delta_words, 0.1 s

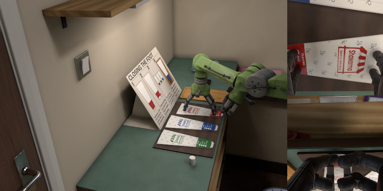R 347 772 1256, -47 86 17, -34 0 -94, 0, tips 0 0 146, 18 11 108, -18 11 108, -18 -11 108. L 236 772 1291, 0 100 0, -93 0 37, 126, tips 19 74 147, 18 -74 147, -18 -73 147, -18 74 147. Base. Camera 1572, -3 46 89, 100 6 0

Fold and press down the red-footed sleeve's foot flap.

R right 4 up 6 away 5 tipaway 0t501500500i500500500m500500500r500500500 L down 4 tipleft 1 close 10t500501499i500505501m500503501r500500500 B500500500
